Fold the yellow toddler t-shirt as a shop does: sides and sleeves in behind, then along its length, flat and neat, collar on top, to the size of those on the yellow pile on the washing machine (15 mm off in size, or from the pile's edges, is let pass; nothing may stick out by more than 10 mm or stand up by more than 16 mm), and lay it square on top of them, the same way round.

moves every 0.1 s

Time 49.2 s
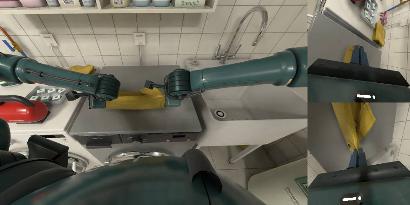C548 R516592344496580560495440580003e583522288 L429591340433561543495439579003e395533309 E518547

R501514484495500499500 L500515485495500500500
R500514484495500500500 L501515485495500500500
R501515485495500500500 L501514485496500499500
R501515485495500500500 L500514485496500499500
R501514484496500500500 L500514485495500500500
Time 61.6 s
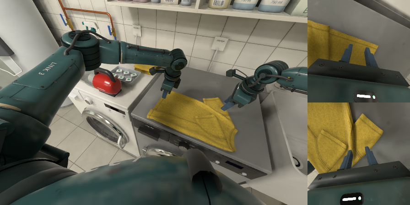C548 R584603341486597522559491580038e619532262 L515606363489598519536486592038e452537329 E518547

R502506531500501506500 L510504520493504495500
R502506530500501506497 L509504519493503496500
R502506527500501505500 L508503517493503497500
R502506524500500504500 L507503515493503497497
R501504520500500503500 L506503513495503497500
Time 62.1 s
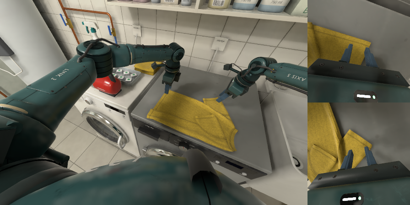C548 R585606356476595521561498579035e611539272 L520608372497600505541496591035e459542328 E518547

R501503517500500503500 L505502511496502498500
R501503512 L504501508497501499500
R501502509500501501500 L503501506498501499500
R500501505
hold
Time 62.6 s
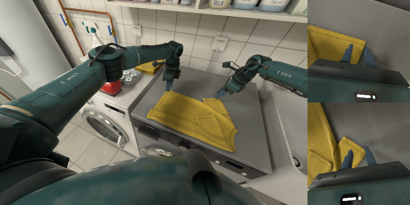C548 R585608362473594521561500579035e605543277 L521609376500600500543500590035e466544327 E518547

hold
L500500500500500500500
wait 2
R500501499
L501502499
R499503498 L501503499
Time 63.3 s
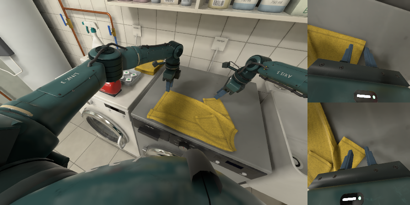C548 R585608362473594521562500579035e605543277 L522609376500600500543500590035e466544327 E518547

R498504497500499501500 L500504498
R498505497 L500505498
R499505498 L500505498
R499505498 L500505498
R499506498 L500505499
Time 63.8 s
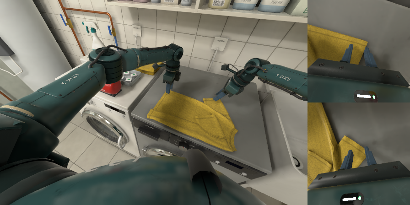C548 R584610361472594521561500579035e606544276 L522611375500600500543500590035e465546327 E518547

R499506498 L500506499
R500506499 L501506500e502498499
R500506500 L500506500e503498500
R500506500 L500505500e502503500
R500505500 L500505500e502504500
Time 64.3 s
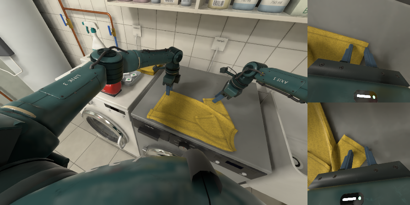C548 R584614360472594521561500579035e606545276 L522614375500600500543500590035e466546326 E518547

R500505500 L500505500
R500504500 L500504500
R500504500 L500504500
R500500500 L500499500
hold
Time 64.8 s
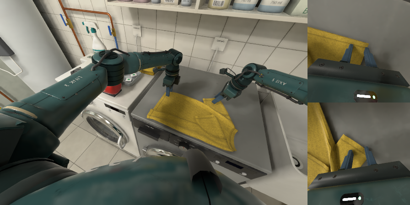C548 R584615360472594521561500579035e606546277 L522616375500600500543500590035e466547326 E518547

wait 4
R500501500
R500502500 L500502500
L500503500
R499503500 L500504500
L500504500
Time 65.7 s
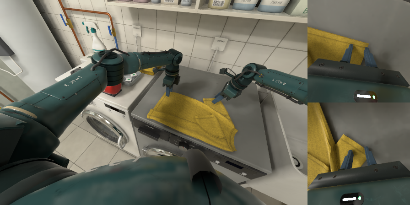C548 R584615360473594521561500579035e606546277 L522616375500600500543500590035e466548326 E518547

R499503500500500500500 L500504500
hold
R500504500
hold
hold
R499504501500500500495 L500504500500500500495
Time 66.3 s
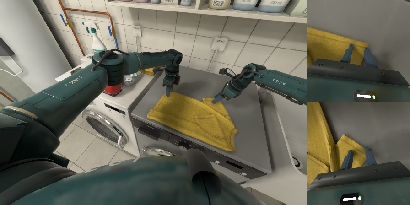C548 R584615361473594522561500579034e606546277 L522616375500600500543500590034e467548326 E518547

hold
R500504500
hold
R500505500499500500497 L500504501500500500497
hold
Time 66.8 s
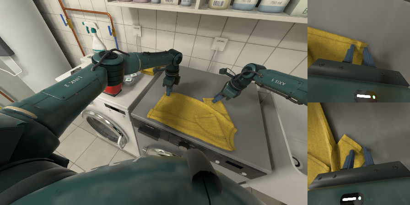C547 R584615361473594522561499579027e606546277 L522616375500600500543500590027e466548327 E518547

R500504499
hold
R500505500499500500496 L500503500500500500496
hold
L500504501
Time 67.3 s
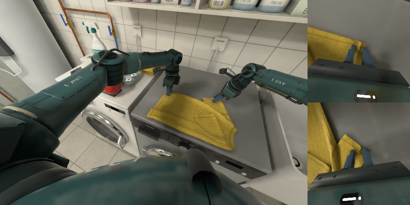C548 R584615361473594521561500579023e606546277 L522616375500600500543499590023e466548327 E518547

hold
R500505499500499500497 L500504500499500501496
hold
R500505499499500500500 L500504500500500500500
hold
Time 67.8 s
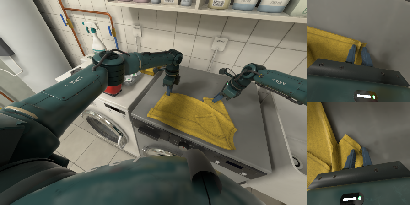C548 R584615361472594522561500579020e606546277 L522616375500600500543500590020e467548326 E518547

R500505500499500500495 L500504500500500500497
hold
hold
hold
R500505499499500500497 L500504500500500500496
hold
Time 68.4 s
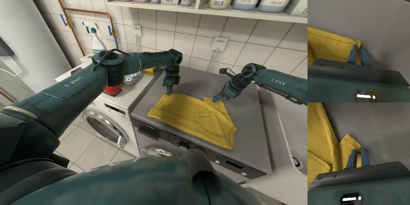C548 R584615361472594522561500579013e606546277 L522616375500600500543500590013e467548326 E518547

hold
hold
R500505499500500500497 L500504501499500500497
R500505499500500500497 L500504501499500500497
hold
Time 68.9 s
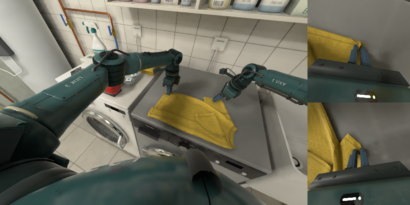C547 R584615361472593522561499579010e606546277 L522616375500600500543500590011e467548326 E518547

R500505500
R500505500499500500497 L500504500500500500497
L500504500500500500497
R500505499499500500503
hold
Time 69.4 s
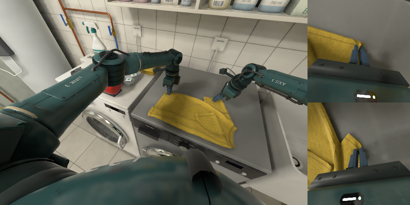C548 R584615361472594522561499579006e606546277 L522616375500600500543500590007e467548326 E518547

R500505499499500500497 L500504500500500500497
hold
R500505499499500500504
hold
R500505499499499499495
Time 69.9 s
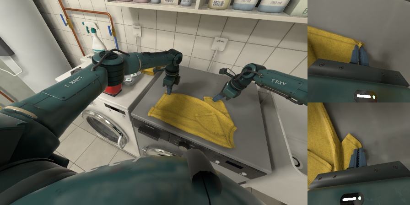C548 R584615361472594522561500579003e606546277 L522616375500600500543500590005e467548326 E518547

hold
R500505500499500500500
hold
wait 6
R500503499 L499503500
R500501498 L499502500
